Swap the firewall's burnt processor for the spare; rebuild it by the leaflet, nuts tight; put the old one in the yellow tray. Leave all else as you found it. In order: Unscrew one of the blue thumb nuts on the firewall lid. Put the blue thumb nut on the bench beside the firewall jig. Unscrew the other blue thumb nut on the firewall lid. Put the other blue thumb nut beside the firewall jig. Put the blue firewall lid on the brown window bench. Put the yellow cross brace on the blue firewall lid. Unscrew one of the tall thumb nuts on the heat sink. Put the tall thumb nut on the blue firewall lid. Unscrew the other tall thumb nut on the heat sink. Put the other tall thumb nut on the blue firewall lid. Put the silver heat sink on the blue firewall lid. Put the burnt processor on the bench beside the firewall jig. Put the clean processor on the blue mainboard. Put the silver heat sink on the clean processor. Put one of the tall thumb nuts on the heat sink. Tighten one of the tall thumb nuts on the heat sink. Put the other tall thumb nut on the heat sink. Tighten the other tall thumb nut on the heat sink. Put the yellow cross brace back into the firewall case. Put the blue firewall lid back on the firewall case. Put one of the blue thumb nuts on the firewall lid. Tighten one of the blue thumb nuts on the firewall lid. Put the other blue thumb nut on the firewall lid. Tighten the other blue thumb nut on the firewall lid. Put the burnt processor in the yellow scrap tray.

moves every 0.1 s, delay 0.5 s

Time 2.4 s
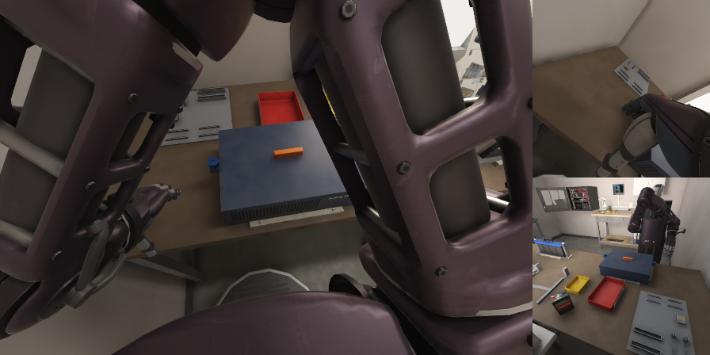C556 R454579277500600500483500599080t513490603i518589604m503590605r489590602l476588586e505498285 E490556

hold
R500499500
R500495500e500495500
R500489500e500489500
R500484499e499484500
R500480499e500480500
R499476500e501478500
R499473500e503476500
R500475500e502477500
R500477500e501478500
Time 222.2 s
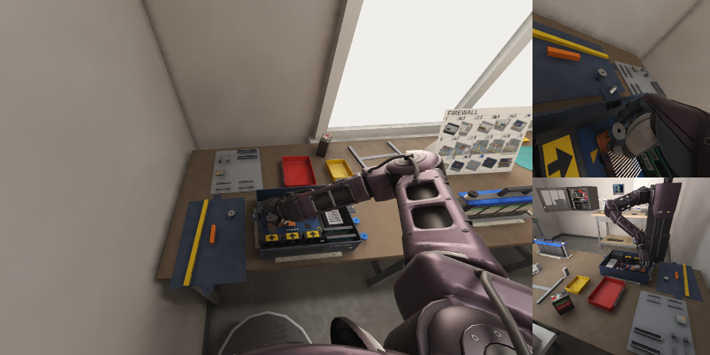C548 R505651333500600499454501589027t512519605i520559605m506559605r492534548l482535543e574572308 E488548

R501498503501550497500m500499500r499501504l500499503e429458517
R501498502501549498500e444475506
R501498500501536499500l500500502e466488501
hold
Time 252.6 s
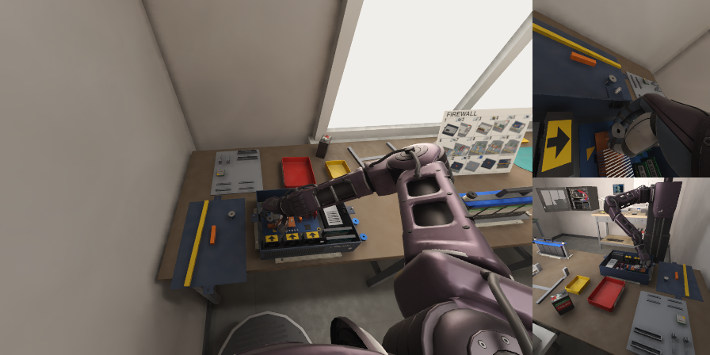C548 R505651333500600500427500569022t513521605i520556606m505555606r492534548l482534543e575567309 E488548

R497501497500548499500t500501500e441475526
R499500499500547499500r500500502l500500502e426454528
R501498503501548498500m500499500l500500501e431457518
R502497502501549498500r500500502l500500501e445473507
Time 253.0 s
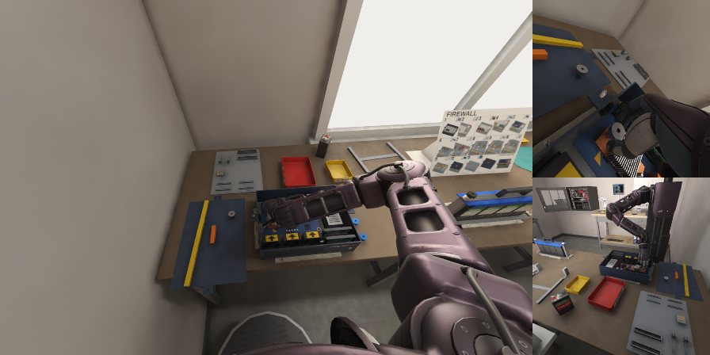C548 R505651333499600499486501599029t513518605i520560606m505560606r492534549l482534544e570577309 E488548

R501497500501537499500e463488501
R500498500500518499500r499500502l500500501
Rl500500501
Rr500500502l500500502
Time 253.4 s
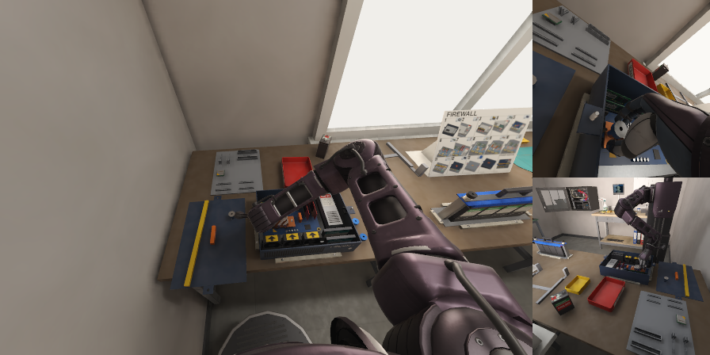C548 R505652332499600499552501585028t513519605i520560606m505560606r492534552l482533547e544565318 E488548

Rt500502500i500498500m500498500
Rt500506500i500494500m500494500
Ri500494500
Rt500501500i500494500m500494500
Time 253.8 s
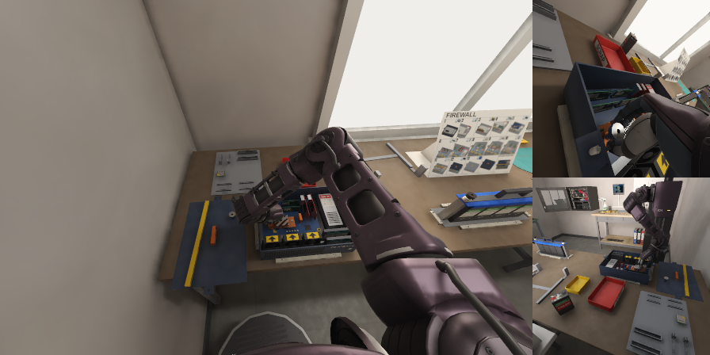C548 R505652333500600500578500563028t513519605i520560606m505559606r491534554l482533549e535562318 E488548

Rt500503499i500497499m500498499
R499500499500499500500t500509498i499496499m500496498r500500499l500500499
Rt501516496i499495498m500495497r500500497l500500498
R499499499501488500500t501519495i499493498m500493497l501500498
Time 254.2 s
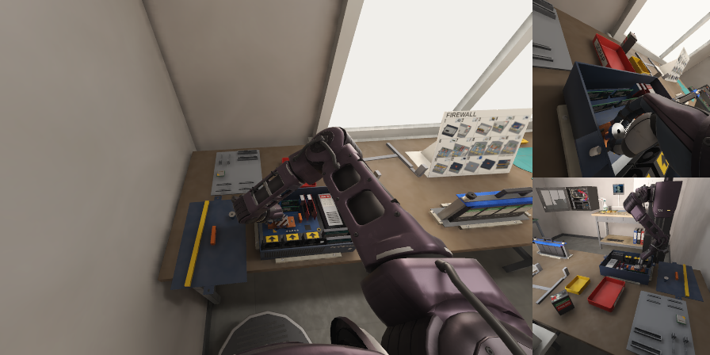C548 R505652333500600500578500563021t513521605i520555606m505555606r492534556l482533550e535562318 E488548

R500499499501471500500t501517495r500500498l501501498e507490501
R500499499500459500500i499492497r500500498l501501498
R500499499499455500500r500500498l500500498e526492501
R500499499500455500500m499492497r500500498l500500498e543505498
R499499499500456500500e553512494
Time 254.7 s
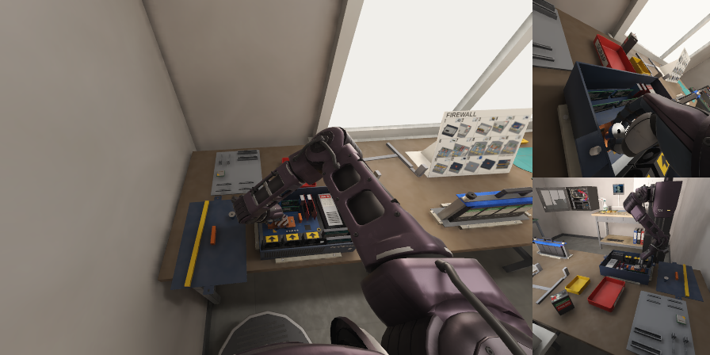C548 R505652333500600500576500565019t513523605i520554606m505554605r492534554l482533549e536562318 E488548

R499499499500467500500r500500498l500500498
R499499499501484501500e520504496
Rm500493497r500500498l500501498
R499499499500500500500t500513496i499492498m500494498r500501498
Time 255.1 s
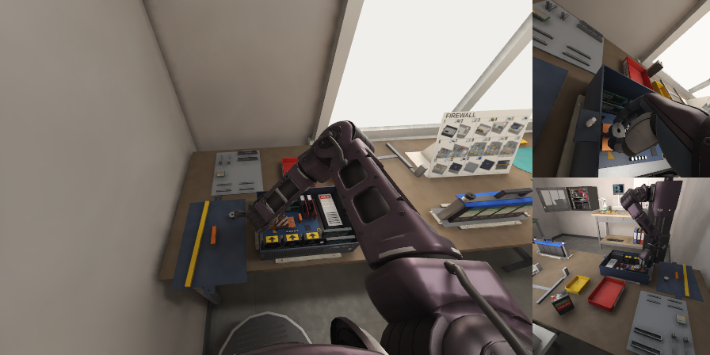C548 R505652333500600499527500596018t513523605i520554605m506554605r492534551l482533546e547559318 E488548

Rt500512497i499493498m500495498
Rt500511497
Rt500505499i499497499m500498499
Rt500500499i500501500m500501500r500499501e506505498
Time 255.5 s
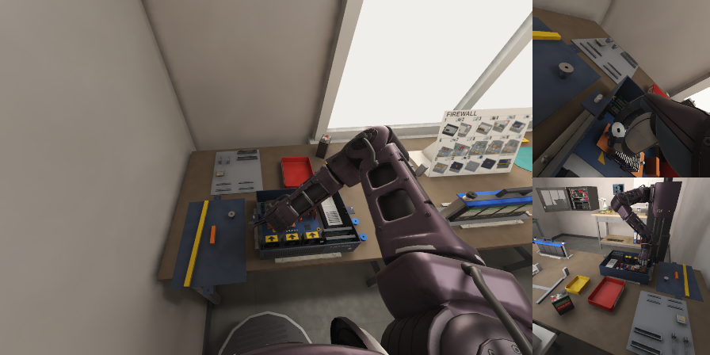C548 R505651333500600500490500599018t513523605i520555605m505554605r492534549l482534544e556561317 E488548

R499499499500512500500t500498500i500502500m500502500
R499499500500530500500t500496500i500504500m500504500
R498500499500541500500i500504500e475512503
R499500499500545500500i500502500e462498506
R499499499500545499500m500502500r500500503l500499501e453487506
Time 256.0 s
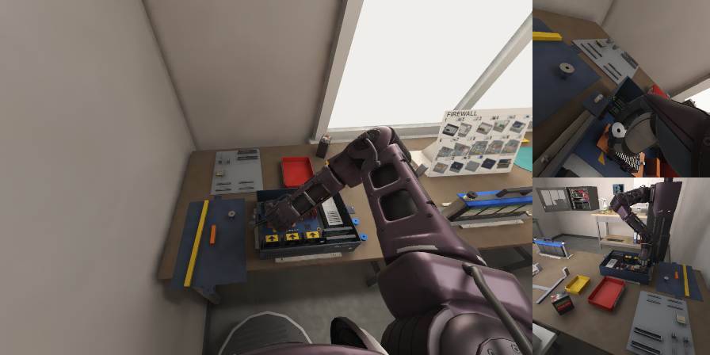C548 R505651333500600500490500599019t513522605i520555605m505554605r492535548l482535543e557562316 E488548

R499499500501545499500l500499504e453486503
R499499500501534499500t499500500r500499503e469489501
R500499499500516500500r499501503
R500499499500504500500r499500503l500499503
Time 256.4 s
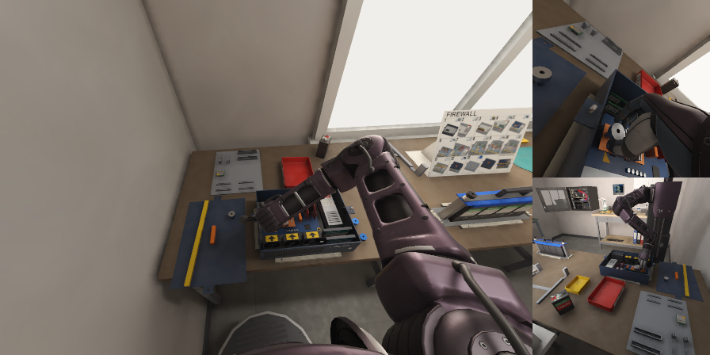C548 R505652333499600499533501595027t513519605i520559605m505558605r492534548l482535543e548566318 E488548

Rr500500502l500500501
Rt500502500i500499500m500498500r500500502l500500502
Rt500506500i500495500m500495500
Rm500495500
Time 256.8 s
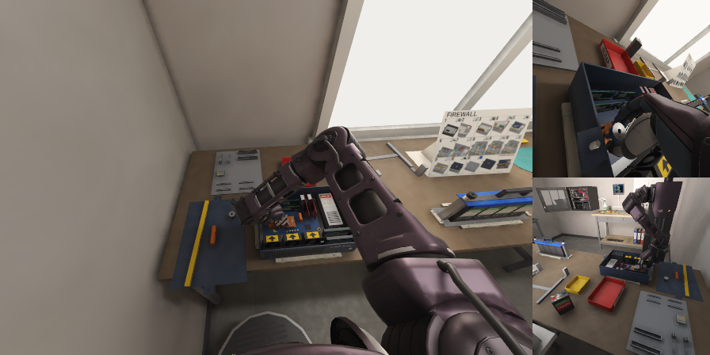C548 R505651333500600500577500564028t513518605i520559605m505560605r492533552l482533547e536561318 E488548

Rt500505500i500495500m500495500
Rt500500499i500495500m500499500
Rt500504499i499498500m500498499
R500500499500499500500t501510498i499497499m500495498r500500499l501500499
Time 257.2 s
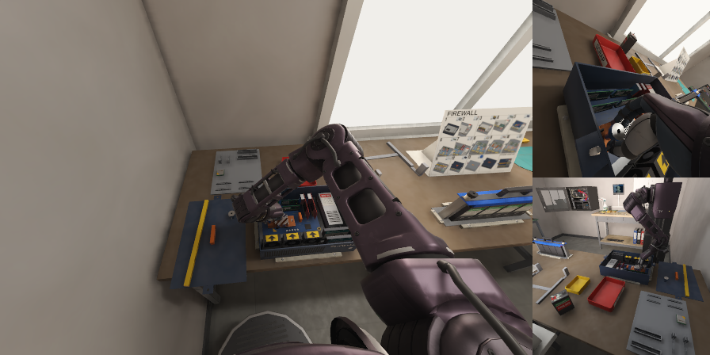C548 R505651333500600500578500563026t512519605i520559605m505559605r492534555l482533549e535561318 E488548

R500500499500488500500t501516496i499494498m500493497r500500497l501500498
R500499499500470500500t501516495i499493497m500493497e507488501
R500499499500459500500t501517495i499492497m500492497l500500498
R500500499500455500500i499493498r500500498l500500498e525495500
R500499499500454500500t500516495r500500498e543504498
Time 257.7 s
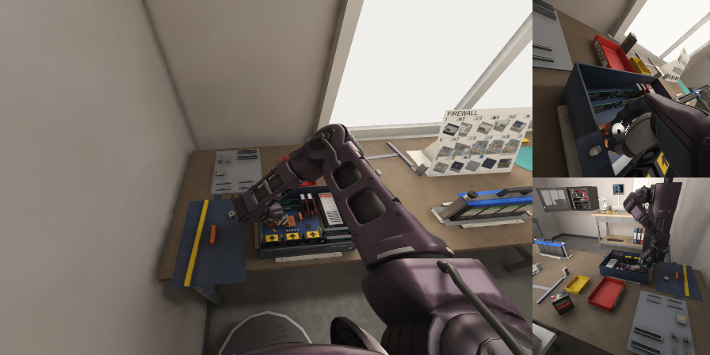C548 R505651333500600500577500563020t513522605i520554606m505555606r492534555l482533550e535561318 E488548

R500499499500454500500r500500498l501501498e552511494
R500500499500455500500e555512490
R500500499500455500500r500500498l500500498e552512486
R500499499501466501500e541509487
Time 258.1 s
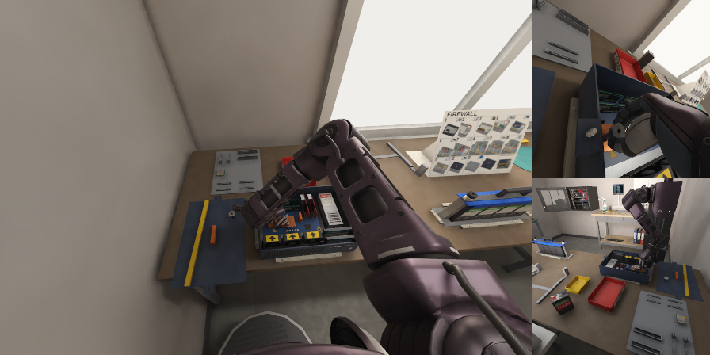C548 R505652333500600500543500590018t513523605i520553605m505554605r492534552l482533547e541558319 E488548

R500498500501484501500e522506492
R499497500r500501499l500501499
Re506504497
R499497499
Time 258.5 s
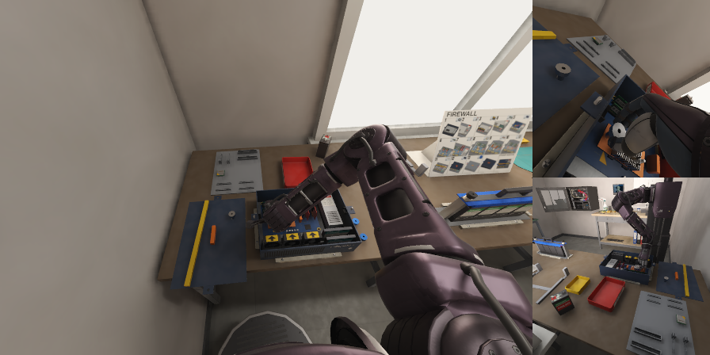C548 R505652333501600499479501598017t513524604i520554605m505554605r492534550l483534545e562562315 E488548

hold
Rr500501499
hold
hold
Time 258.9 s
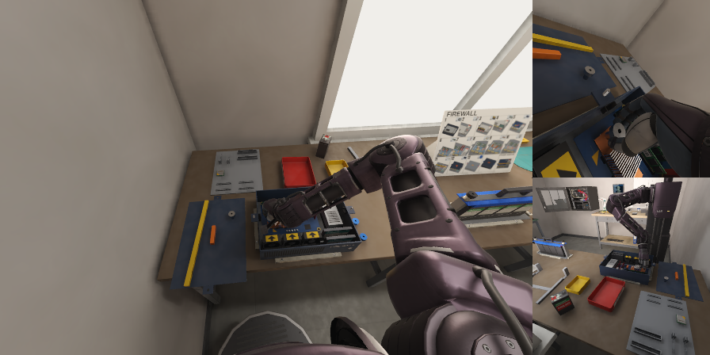C548 R505651333500600500457500590017t513524604i521553605m505555605r492534548l482534543e568564313 E488548

R499493499e505499498
R499482499e512495496
R498469499e516493494
R496458498e514485495
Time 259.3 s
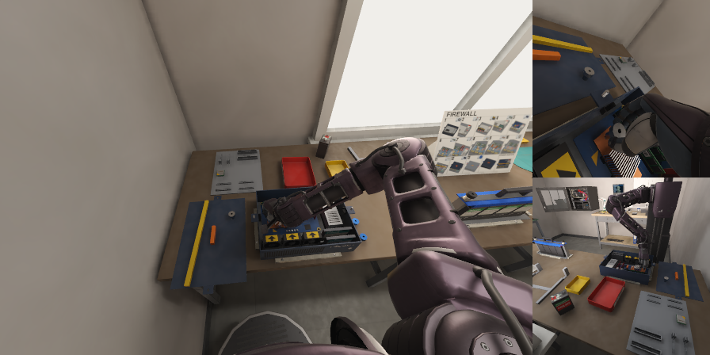C548 R505650333500600500457500590017t513524604i521553605m505555605r492535548l482535543e568564313 E488548

R485460495500504500500
R468473490500509500500
R455486486500513499500e449497519
R449495484500514499500e437500518
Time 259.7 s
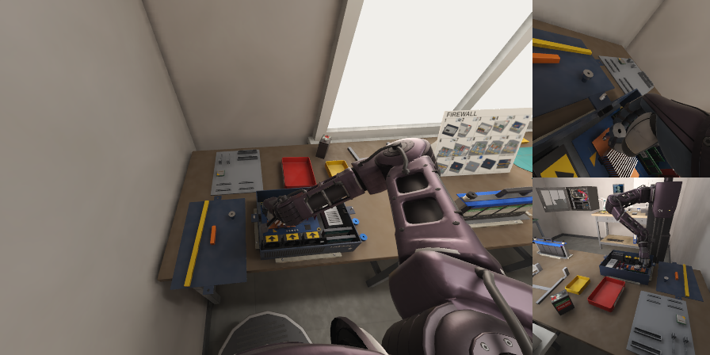C548 R505646333500600500458500591017t513524604i521553605m505555605r492535547l482535543e572563311 E488548

R448499483500514500500e431497513
R449501483500514500500e427489507
R458513486500512500500e434498500
R471530490500508500500e456516496
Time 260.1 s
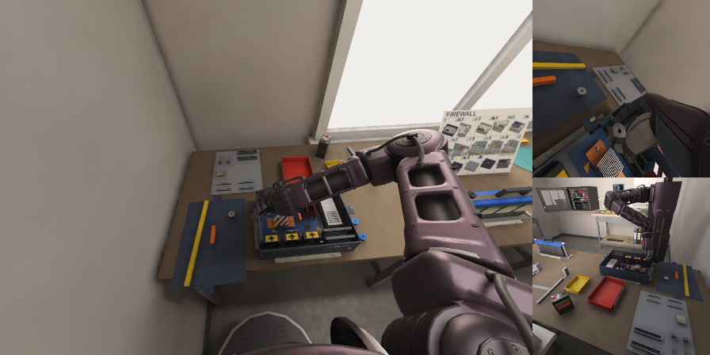C548 R496632330500600500465500594017t512524604i521553605m505555605r492535547l482535543e562559315 E488548

R484543494500504500500e474531494
R494547497e486535493
R499542499e495534493
R500532499e501528494
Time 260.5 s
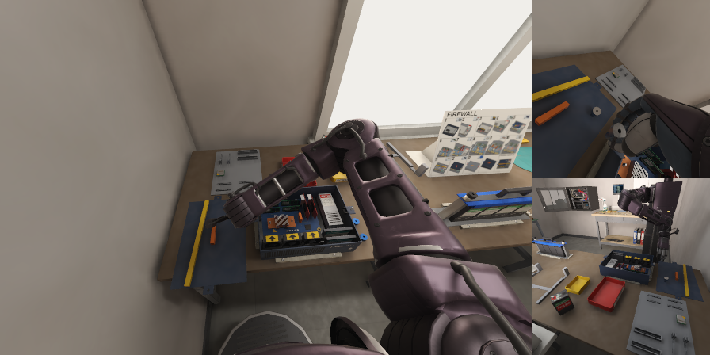C548 R475632324500600500485500599017t512524604i521553605m505555605r492535547l482535543e534557318 E488548

R500522499
R500513499
R500507499
hold
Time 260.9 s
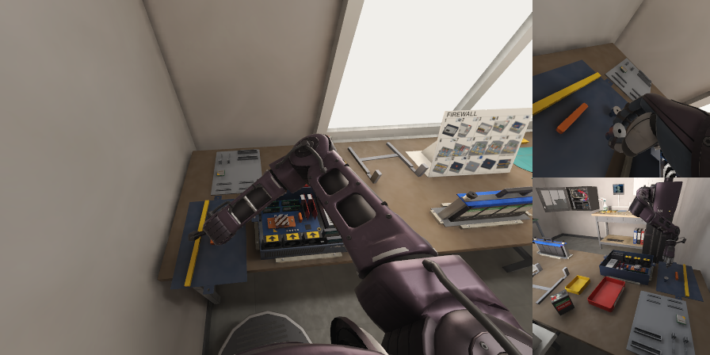C548 R470650322501600500491501600017t512524604i521553605m505555605r492535547l482535543e526571316 E488548

hold
hold
Rt501511497i499495498m500494498
Rt500503499i500498499m500498499
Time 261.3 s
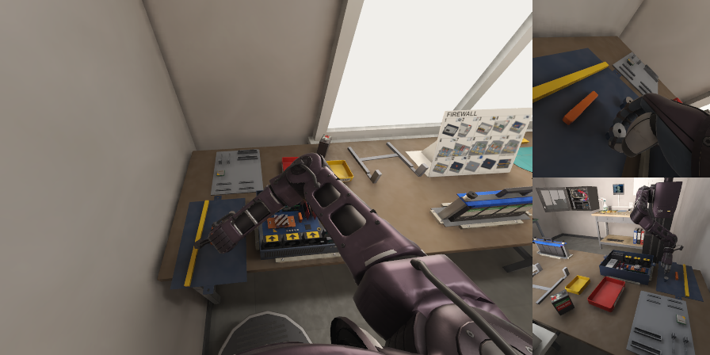C548 R470658322500600500491500600017t512524604i521553605m505555605r492535547l482535543e526576314 E488548

Rt500499500i500501500m500501500
Rt500497500i500504500m500503500
Rt500495500i500507500m500506500
Rt500490500i500511500m500510500r500500503l500499503
Rt500493500i499508500m500507500r500499503
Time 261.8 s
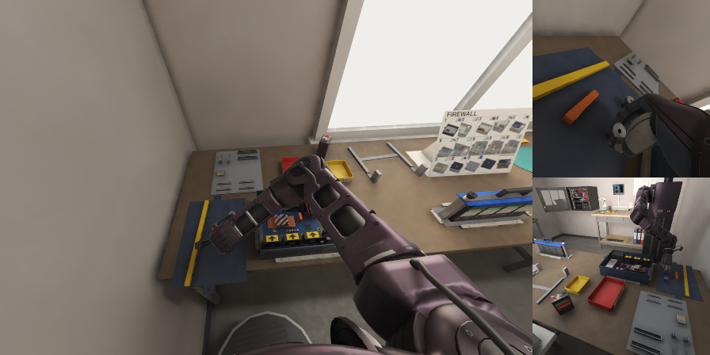C548 R470658322500600500490500600018t512523604i521553605m505555605r492535547l482535543e526577314 E488548

Ri499504500r500499506l501498503
R499498499t500496500i500504500m500504500l500499504
R499489499t500485500i500515500m500515500r500500504
R500477499t500485500i500515500m500515500
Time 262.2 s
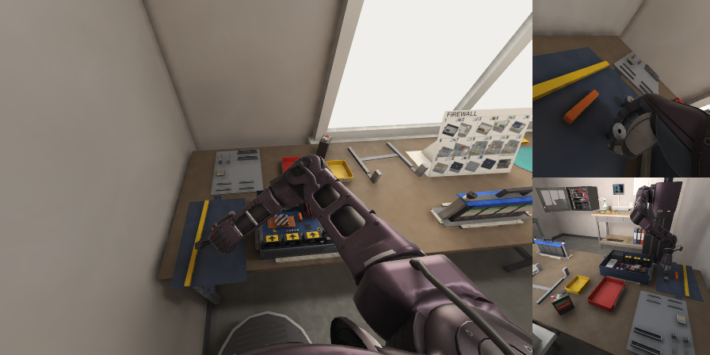C548 R470658322500600500490500600028t512519604i521559605m505560605r492535548l482535543e526577314 E488548

R500464499l500500501e504474507
R501455500e505465508
R505451501e504455507
R512454502e508448506
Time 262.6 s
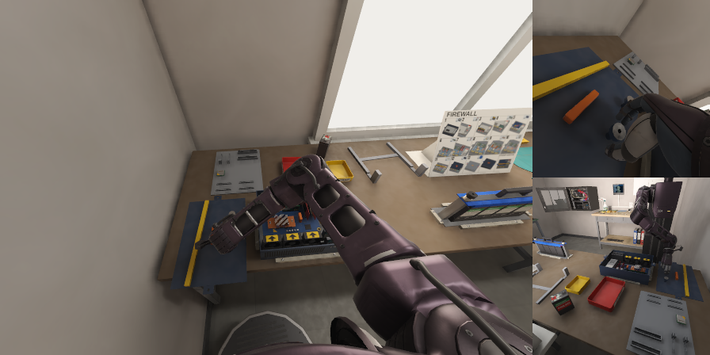C548 R470658322500600500490500600043t512511605i520567605m505567606r492534554l482533548e526576315 E488548

R528470506e519457503
R542486511e535473502
R550496513e548485501
R551498513
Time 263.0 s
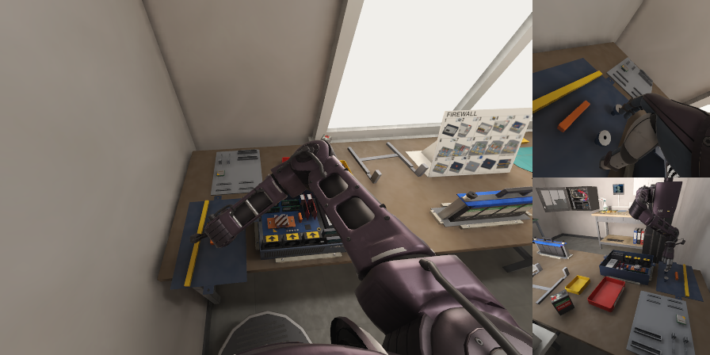C548 R470642322500600500490500600070t512498605i520581605m505581606r492534555l482533550e529562318 E488548

R551500512
R550501512
R548506511e558512485
R544513510500501500500e557526481
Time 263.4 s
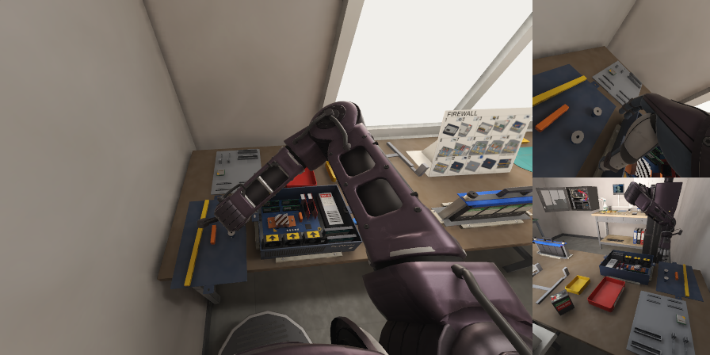C548 R484631326500600500490500600070t512497604i520581605m505581606r492534555l482533550e542548319 E488548

R530527507
R513539503e517542490
R501539500
R500531499
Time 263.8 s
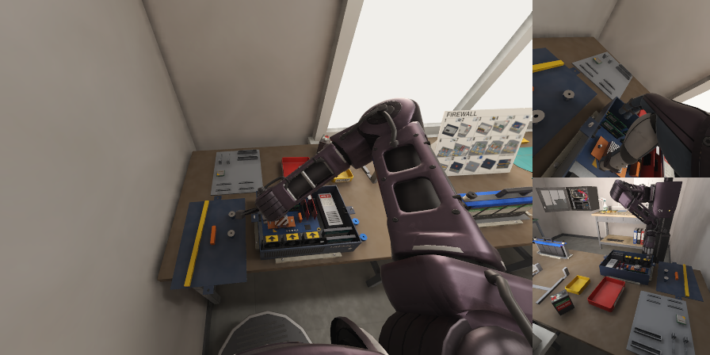C548 R505632331500600500490500600070t512497604i520581605m505581605r492534555l482533550e565549314 E488548

R499516499
hold
hold
hold
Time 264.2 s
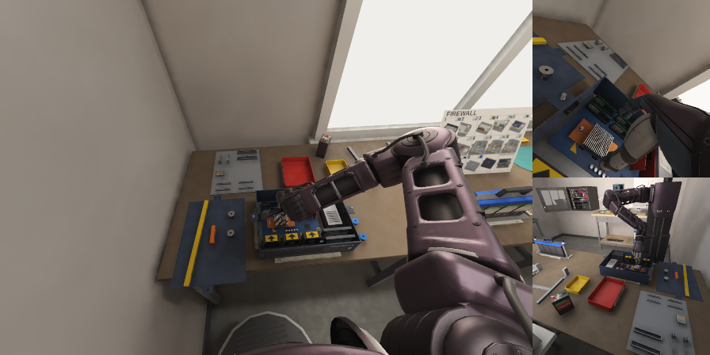C548 R515644334500600499491501600070t512497604i520581605m505581605r492534555l482533550e574564310 E488548

R499502500500501500500t501505500i500494500m500495500
R500505500500502500500
R500508499501502500500t500505500i500494500m500495500
R499510499t500505500i500494500m500495500
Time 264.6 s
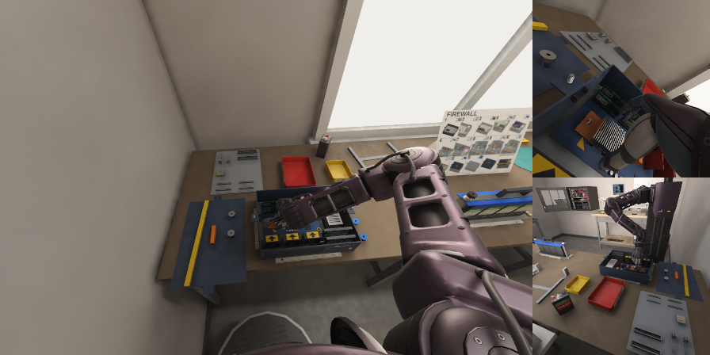C548 R515650334500600500491500600070t512497604i520581605m505581605r492534555l482533550e574567310 E488548

R499510499t500505500i500494500m500495500
R499509499t500505500i500495500m500495500
R499505499500499500500t500504500i500495500m500495500
Rt500504500i500495500m500495500
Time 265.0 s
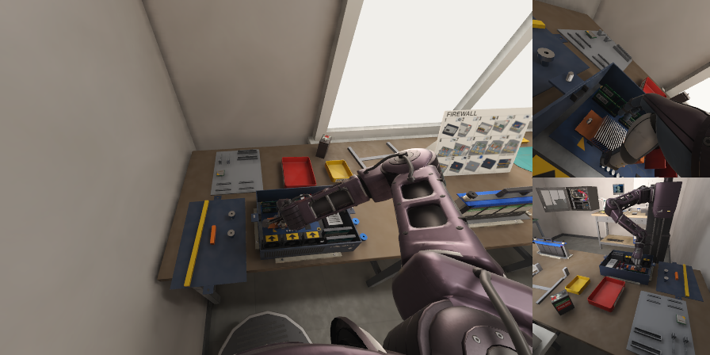C548 R516652334500600500493500600060t513502605i520575605m505576606r492534555l482533550e573569309 E488548

Rt500504500i500495500m500495500e504504497
Rt500504500i500501500m500494500
Rt500504500i500502500m500494500
R499500499500499500500t500503500i500497500m500498499
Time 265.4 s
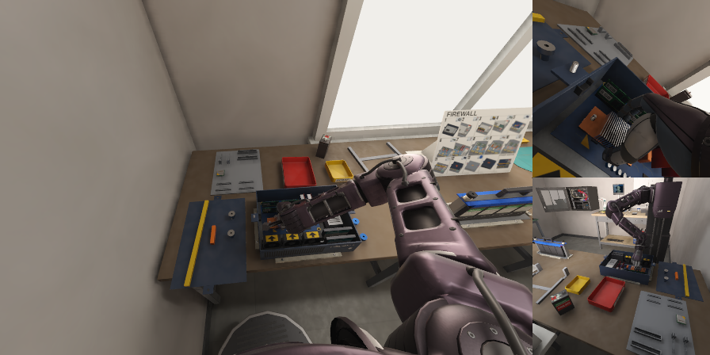C548 R516656334500600500493500600048t513508605i520568605m505570606r492534555l482533550e572572309 E488548

Rt500509499i499494499m500496498r500500499l501500499
Rt501514498i499492499m500493498r500500497l501500498
Rt501515498m500492498
Rt501516497i500492499m500491498l501500498
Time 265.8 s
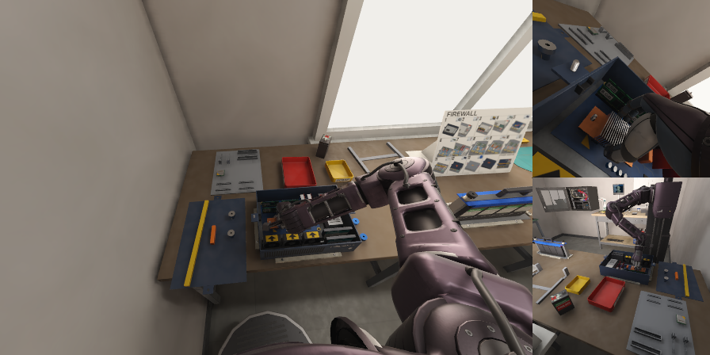C548 R516656334500600500493500600042t513511605i520567605m505565606r492534555l482533550e573573309 E488548

R499499499500499500500r499500498l501500498
Rr499500498
R499498499r500500498l500500498
R499496499
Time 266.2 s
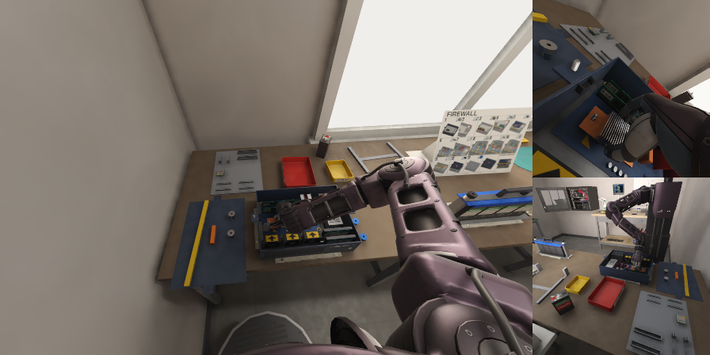C548 R516656334500600500492500600039t513513605i520564605m505565605r492534553l482533548e573573309 E488548

R499494499r500500498l500500498
R500491499
R500487499
R499483499t500515498r500501498l500501499
R499488499
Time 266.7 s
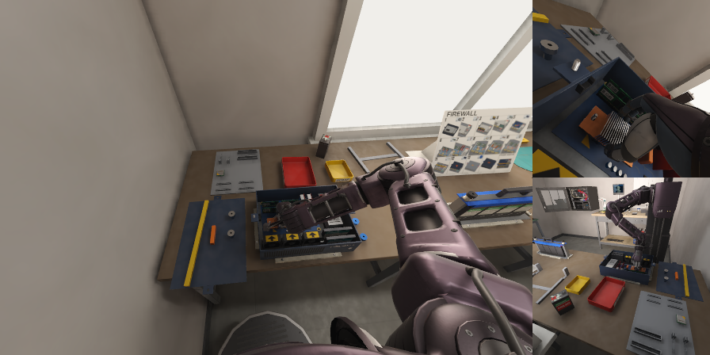C548 R516656334500600500491500600039t513513604i520565605m506565605r492534550l483533545e573572308 E488548

hold
hold
hold
R500487499
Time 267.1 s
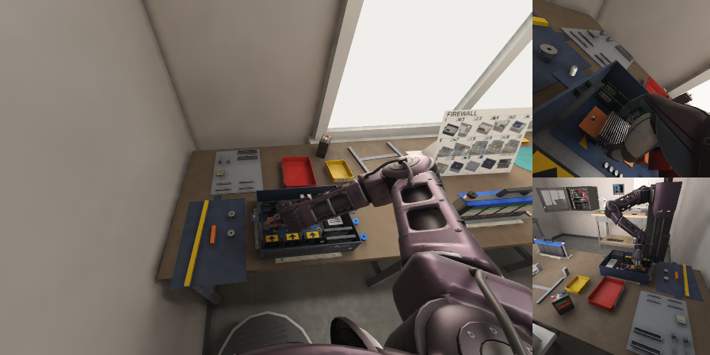C548 R516652334500600500491500600039t514513604i520565605m506565605r492534549l482533544e575570308 E488548

R499474499
R497461497
R491455493
R478465484e486482509
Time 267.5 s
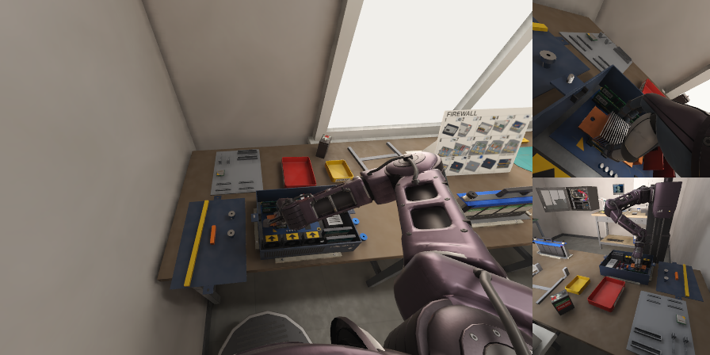C548 R516650334500600500491500600039t513512605i520564605m506564605r492535547l482534543e575569308 E488548

R464481474e466488518
R455492468e446488523
R453497467e429478523
R454499467e418469516
